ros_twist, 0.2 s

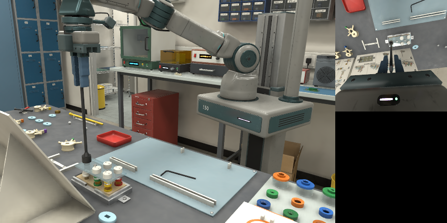R 712 52 271, 0 0 -100, -22 97 0, 17. Camera 922 724 385, -56 -79 -27, -82 57 2

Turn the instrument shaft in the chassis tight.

twist: {linear: {x: 0.000, y: 0.000, z: 0.000}, angular: {x: 0.00, y: 0.00, z: -1.46}}
gripper: {position: 0.000}
